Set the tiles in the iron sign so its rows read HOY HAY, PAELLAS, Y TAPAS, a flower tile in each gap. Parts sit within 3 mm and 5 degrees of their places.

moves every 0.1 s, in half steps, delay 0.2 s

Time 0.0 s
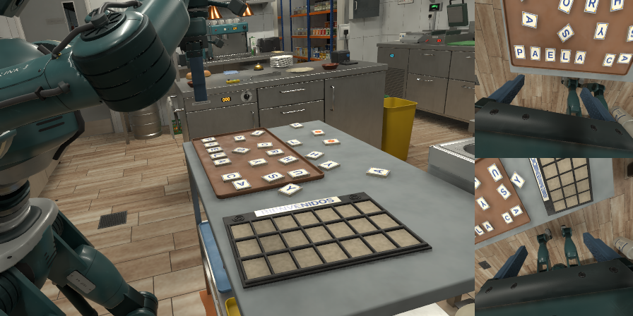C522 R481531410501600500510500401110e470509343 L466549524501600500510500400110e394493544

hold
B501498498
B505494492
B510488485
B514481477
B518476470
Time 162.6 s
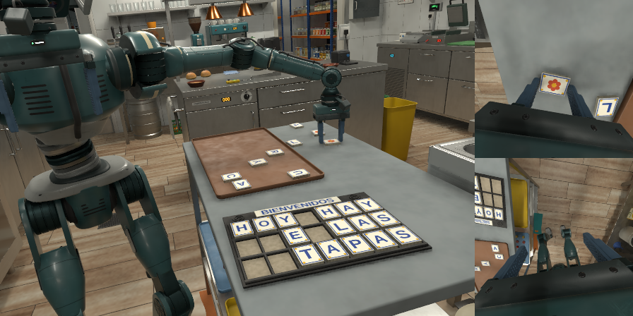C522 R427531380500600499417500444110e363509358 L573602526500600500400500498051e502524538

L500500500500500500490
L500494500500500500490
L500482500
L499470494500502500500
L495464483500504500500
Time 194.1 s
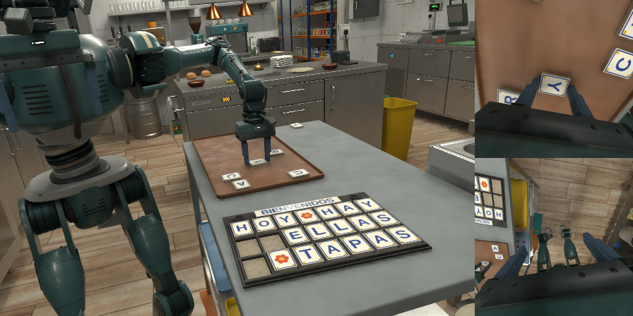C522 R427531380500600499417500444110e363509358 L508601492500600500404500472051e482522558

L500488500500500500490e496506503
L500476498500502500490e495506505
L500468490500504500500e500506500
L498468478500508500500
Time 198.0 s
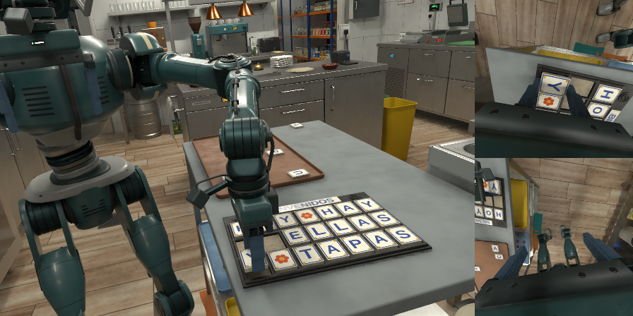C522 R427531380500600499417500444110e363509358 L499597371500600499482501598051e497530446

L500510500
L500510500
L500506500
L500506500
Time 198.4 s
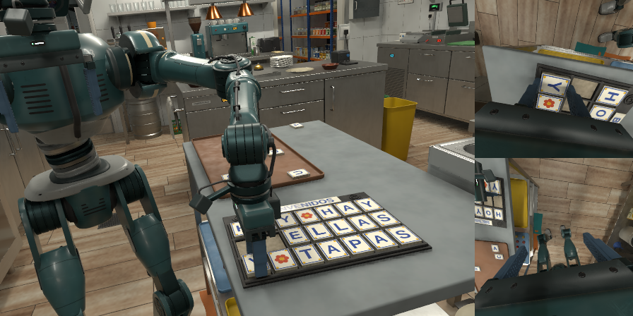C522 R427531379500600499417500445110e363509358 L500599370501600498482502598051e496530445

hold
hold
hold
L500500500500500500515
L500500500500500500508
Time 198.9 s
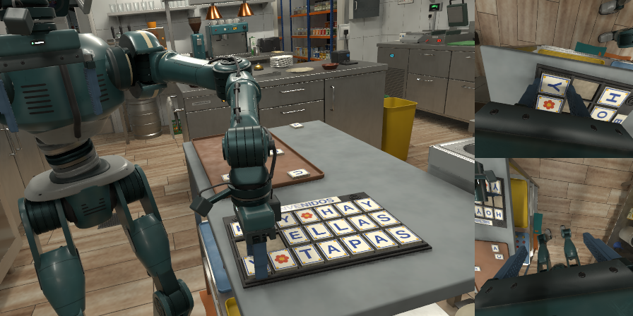C522 R427531380500600499417500444110e363509358 L500600371501600499482502598051e496531445

hold
hold
L500494500
L500484498
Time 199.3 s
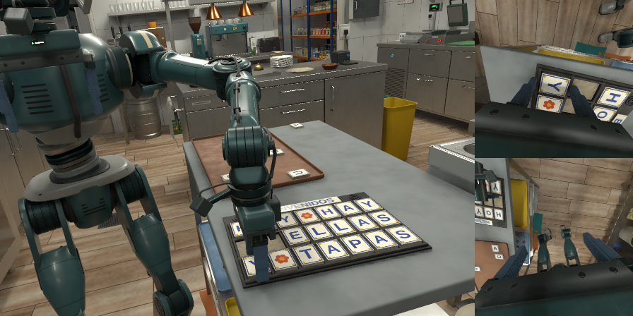C522 R427531380500600499417500444110e363509358 L500600371501600499482501598064e496531445

L501474504500498500500
L503470516500496500500
L510472535500492500500
L515476554500488502500
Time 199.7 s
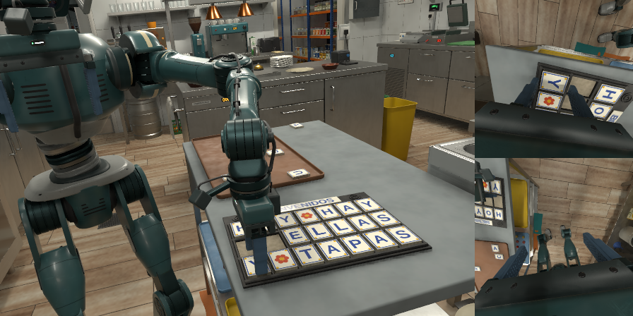C522 R427531380500600499417500444110e363509358 L500595372501600498481502598059e498529447

L521482576500482502500
L526490593500478500500e550486591
Re500502500 L530496609502474500500e548484604
L533498622502472502500e541486613
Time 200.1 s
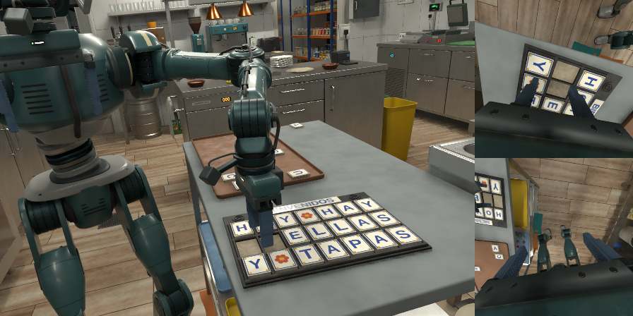C522 R427531380500600499417500444110e363509358 L505591389501600498467502594059e507526462

L533500626502470502500
L534500628500470502500
L534500628502468502500
L536500630502468502500
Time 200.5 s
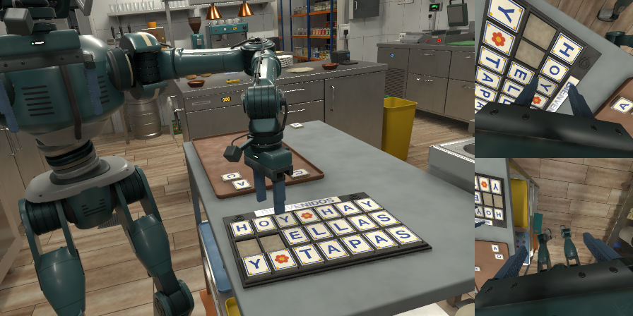C522 R427531380500600499417500444110e363509358 L511591412501600498450502587059e515524487

L534500628502470500500
L534500628502470500500
L536500628502470500500
L536500628500470502500
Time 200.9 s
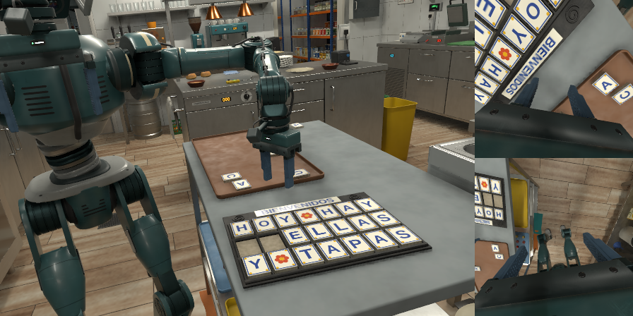C522 R427531380500600499417500444110e363509358 L519591439501600499432502573059e513524514

L536500628500470502500
L536498628502470500500
L534498628502470500500
L534500628502470500500
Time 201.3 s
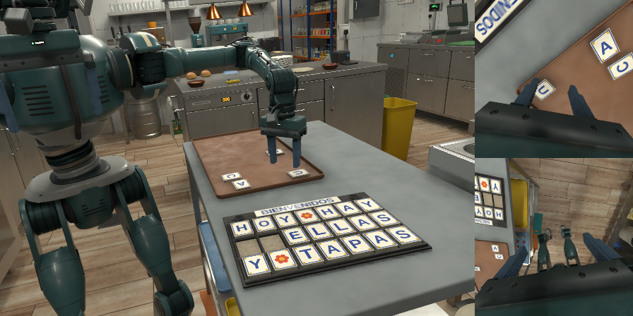C522 R427531380500600499417500444110e363509358 L527591466501600499418501557059e503524537

Re502500500 L536500628502470500500e437502571
L535500626500470500500e437506561
L535500626500470500500
L536500628502470500500
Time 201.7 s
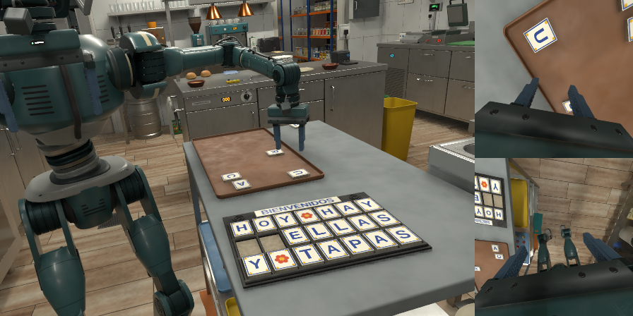C522 R427531380500600499417500444110e363509358 L535591496501600499406501534059e489524553

L536498628502468500500
L533498626502470500500e458504527
L536498628502470500500e469506519
L535500626500470500500e482506511
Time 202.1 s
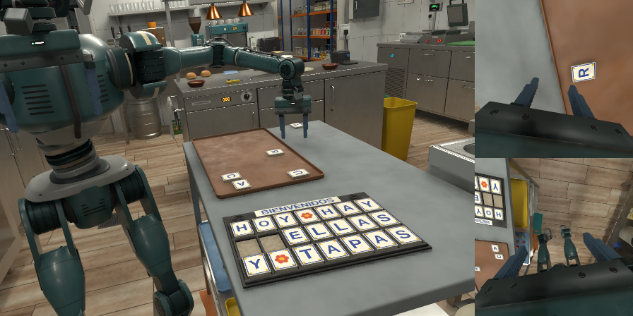C522 R427531380500600499417500444110e363509358 L542591520501600500401501515059e479524561

L536500628500470500500
L536500628502470500500
L533500624502470500500
L531500610502472500500
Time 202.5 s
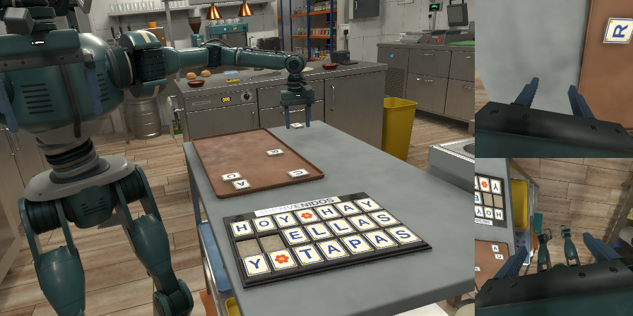C522 R427531380500600499417500444110e363509358 L550591550500600499400500491059e477524562

L528500595502478498500
L525500577502482498500
L518502562502486500500
L513502544502490500500
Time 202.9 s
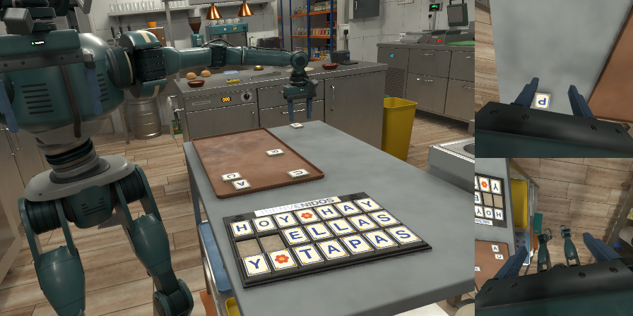C522 R427531380500600499417500444110e363509358 L555591567500600499403500476059e481525560

L511502529502494500500
L507502517502496500500
hold
hold
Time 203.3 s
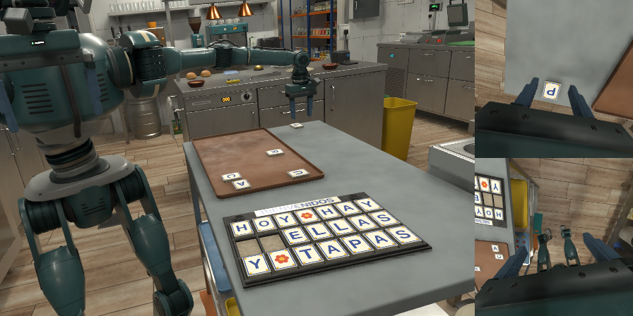C522 R427531380500600499417500444110e363509358 L557592574500600500404500471059e485526557

hold
hold
hold
B492502500
B480506499
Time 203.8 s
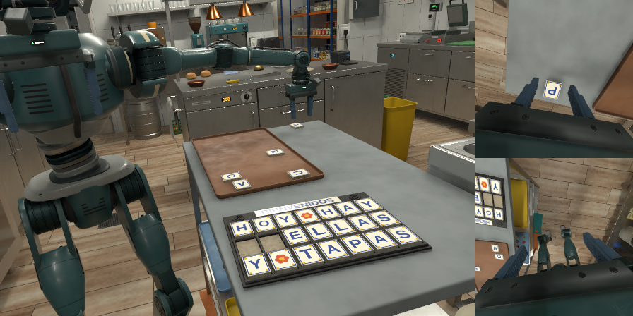C522 R427531380500600499417500444110e363509358 L557592574500600500404500471059e485526557

B471508499
L499502506 B475507499
hold
hold
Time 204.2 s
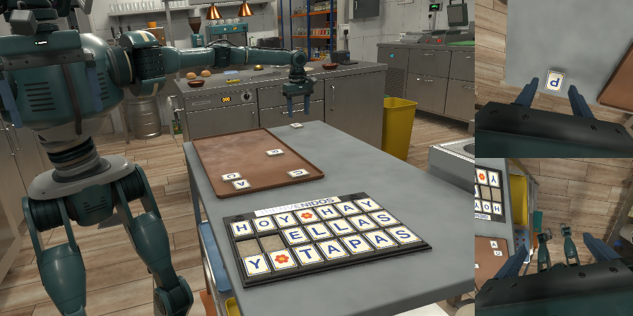C522 R423530391500600499417500445110e360509367 L554592585500600500404500471059e482526566

hold
hold
hold
hold
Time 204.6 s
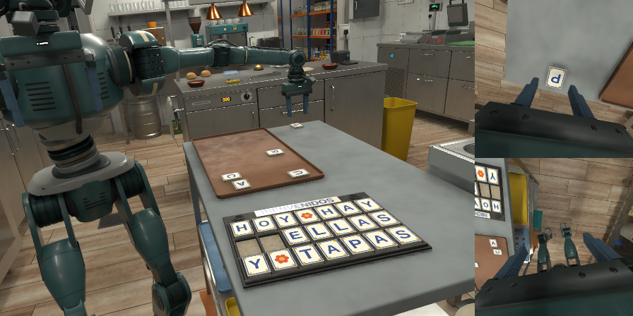C522 R424531389500600499417500445110e360509368 L555592583500600500404500471059e482526566

hold
hold
hold
L498516500500500500493
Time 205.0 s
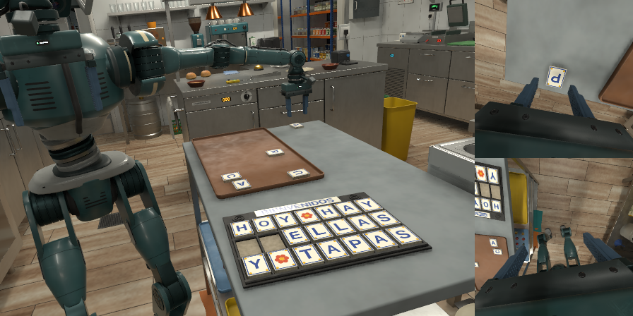C522 R424531389500600499417500445110e360509368 L555592583500600500404500471059e482526566

L494532499
L494540499
L496536499
L498528500
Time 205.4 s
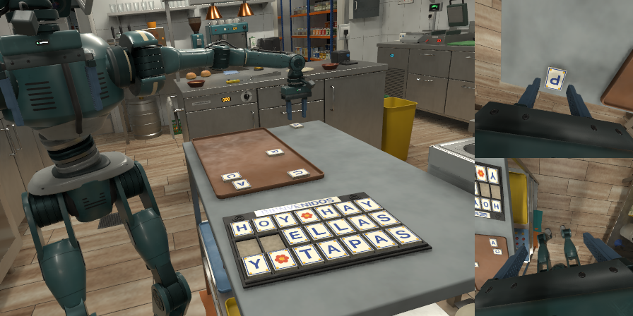C522 R424531389500600499417500445110e360509368 L554597583500600500404500471052e482527566

L498520500
L498514500
L500510500
hold
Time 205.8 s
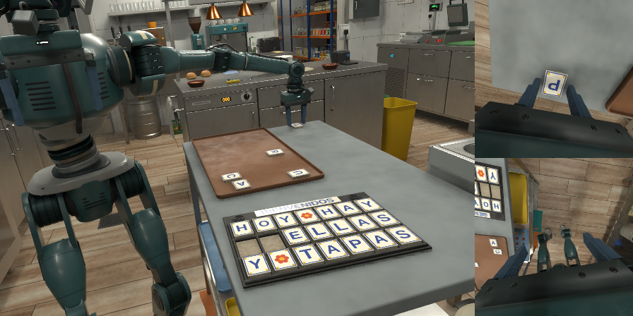C522 R424531389500600499417500445110e360509368 L553602583500600500404500471052e482529565

hold
L500500500
hold
L500500500500500500460
L500500500500500500460
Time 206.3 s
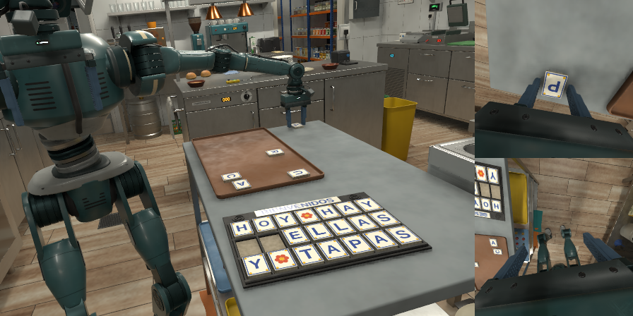C522 R424531389500600499417500445110e360509368 L553603583500600500404500471051e483529565

L500500500500500500460
L500500500500500500460
L500498500
L500486500
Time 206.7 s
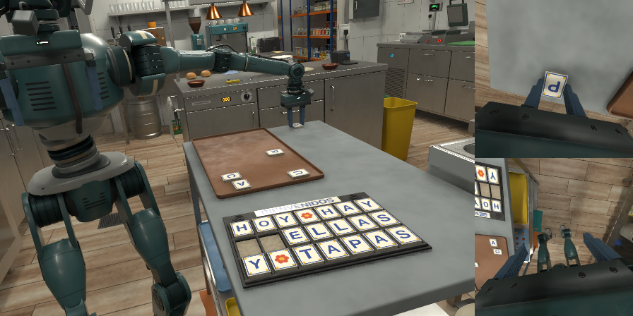C522 R424531389500600499417500445110e360509368 L553603583500600500404500471039e483529565

L500474498
L496468490
L494466477
L489468457
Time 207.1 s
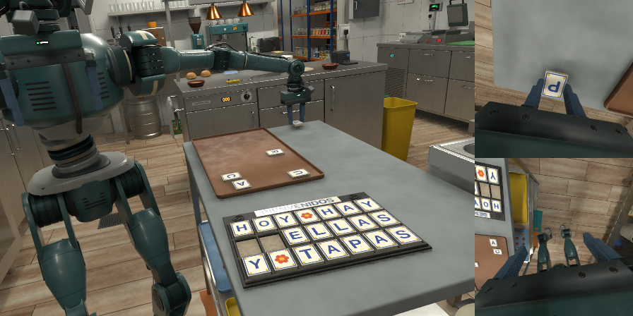C522 R424531389500600499417500445110e360509368 L553598582500600500404500471039e481527566

L484476438
L476486417
L471494401498502500500
L467498388
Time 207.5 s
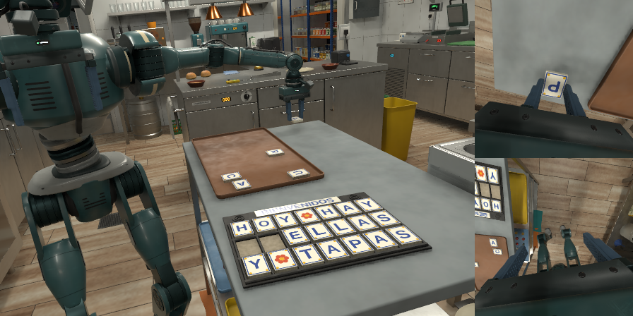C522 R424531389500600499417500445110e360509368 L549593568500600501404501471039e475524571

L465500378498502500500
L465500374498502502500e504500497
L465502374498504502500e515506491
L465502374
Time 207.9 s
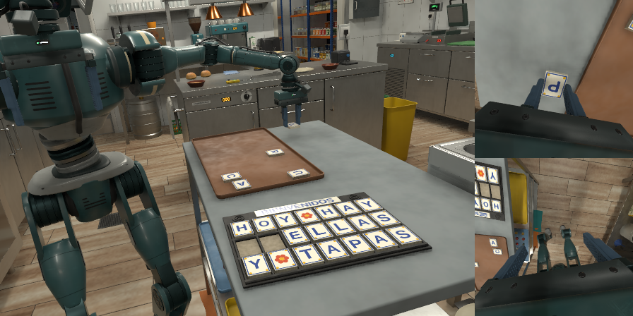C522 R424531389500600499417500445110e360509368 L542592546500600501404501472039e473523572

L465502376498502500500
L465500374498502500500
L467500376
L467500376498502500500
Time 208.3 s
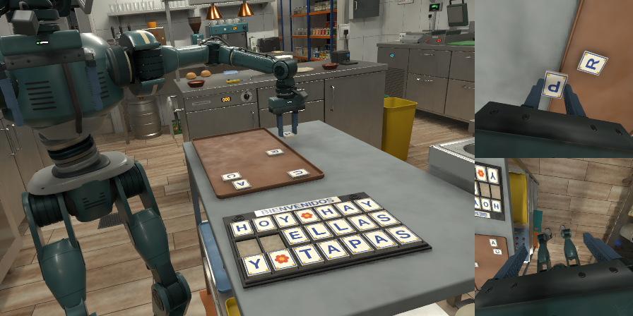C522 R424531389500600499417500445110e360509368 L535592520500600500403500474039e479522568

L465502376498504502500e557506450
L463502376e561508441
L465500376500502500500
L465500376
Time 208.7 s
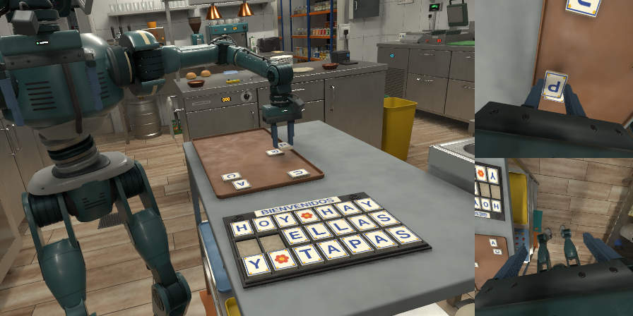C522 R424531389500600499417500445110e360509368 L526593491500600500403500476039e491523558

L465500376500502500500
L465500376498504500500
L465500376
L465500376500502500500e546498389
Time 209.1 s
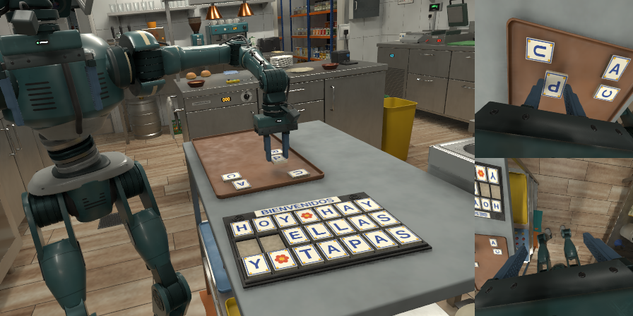C522 R424531389500600499417500445110e360509368 L519592468500600500403500478039e504523540

L465500376500502500500e537496382
L467500376
L465502376498502500500
L465500376498504500500
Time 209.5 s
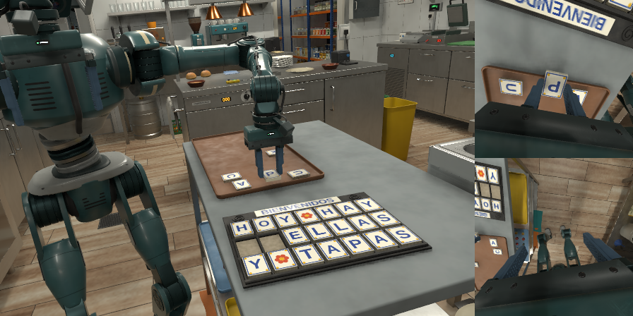C522 R424531389500600499417500445110e360509368 L512592442500600501402500479039e511523515

L465500376
L465500378500502498500e485500375
L465500378500502498500
L471500385
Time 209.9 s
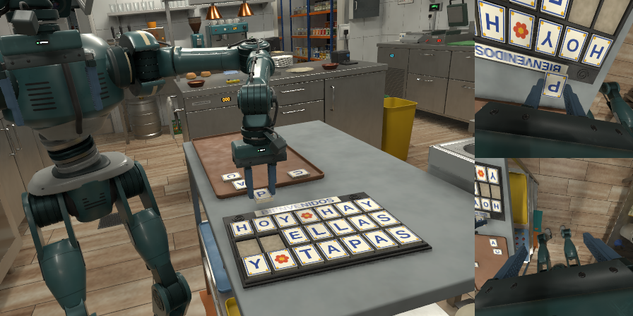C522 R424531389500600499417500445110e360509368 L504593416500600501402500481039e510524489

L473504397498502500500
L478508416
L481510432498502500500
L488510451
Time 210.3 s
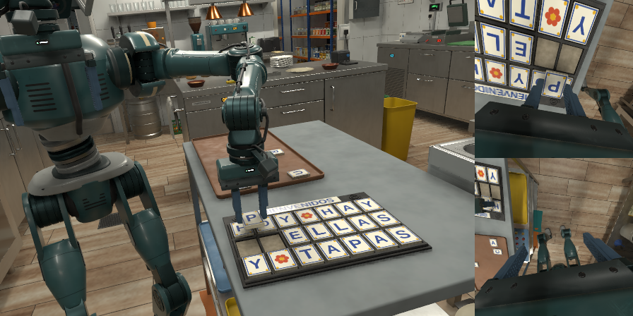C522 R424531389500600499417500445110e360509368 L498593394500600501402500482039e502526468

L492508465
L496506478
L498504488
L499502496
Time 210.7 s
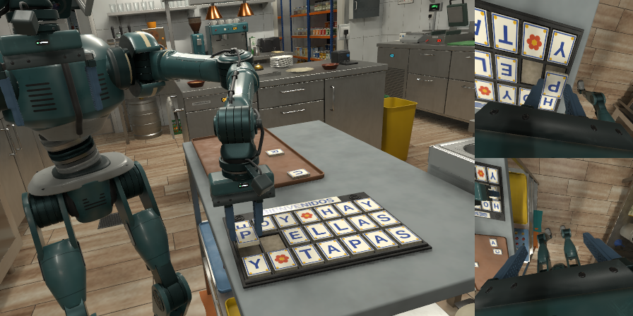C522 R424531389500600499417500445110e360509368 L495595386499600500402499482039e497528460

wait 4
L500500500
hold
hold
L504506501502502498500
L509514505
L507516503502500498500
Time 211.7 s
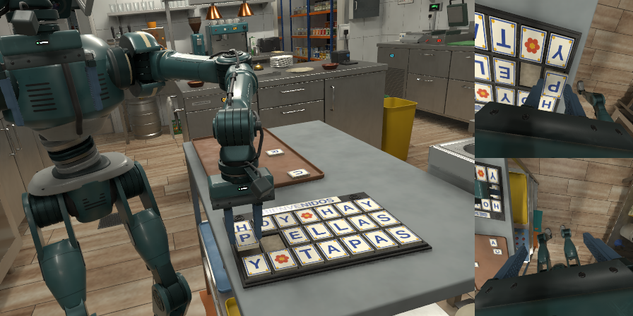C522 R424531389500600499417500445110e360509368 L495595385500600500402500483039e497529459

L502512502
L500510500
L500508500
L500508500
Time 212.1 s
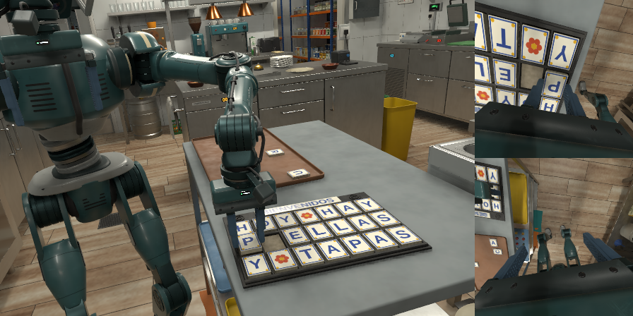C522 R424531389500600499417500445110e360509368 L496598386501600501401501483039e497530459

L500506500e498496500
L500506500
L500502500
hold
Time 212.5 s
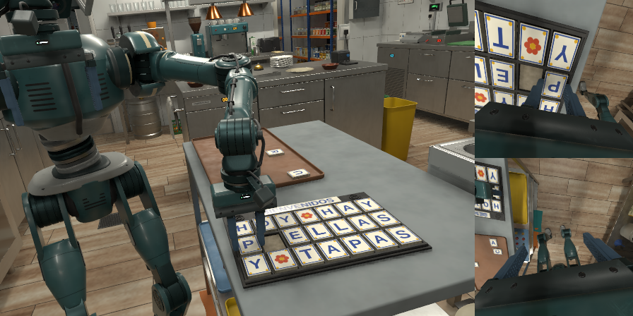C522 R424531389500600499417500445110e360509368 L496600386501600501401501483039e496530459

hold
L500502500500500500514
hold
hold
